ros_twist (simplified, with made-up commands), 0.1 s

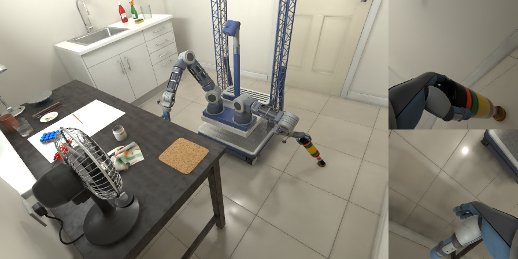R 698 -260 533, 91 -14 -38, -34 24 -91, 81, tips 13 -10 103, 18 89 104, 3 89 105, -11 89 102. L 26 575 228, -20 58 -79, 26 -74 -62, 56, tips 12 -6 105, 17 -74 106, 3 -75 105, -11 -72 102. Camera 1367 811 1457, -53 -56 -64, -64 76 -14

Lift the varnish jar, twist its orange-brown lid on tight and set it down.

right_twist: {linear: {x: 0.000, y: 0.000, z: 0.000}, angular: {x: 0.00, y: 0.00, z: 0.00}}
right_gripper: {position: 0.081}
right_thumb: {thumb_x: 0.000, thumb_y: 0.000, thumb_z: 0.000}
right_index: {index_x: 0.000, index_y: 0.000, index_z: 0.000}
right_middle: {middle_x: 0.000, middle_y: 0.000, middle_z: 0.000}
right_ring: {ring_x: 0.000, ring_y: 0.000, ring_z: 0.000}
left_twist: {linear: {x: 0.010, y: -0.025, z: -0.002}, angular: {x: -0.04, y: 0.02, z: 0.01}}
left_gripper: {position: 0.041}
left_thumb: {thumb_x: 0.000, thumb_y: 0.000, thumb_z: 0.000}
left_index: {index_x: 0.000, index_y: 0.000, index_z: 0.000}
left_middle: {middle_x: 0.000, middle_y: 0.000, middle_z: 0.000}
left_ring: {ring_x: 0.000, ring_y: 0.000, ring_z: 0.000}
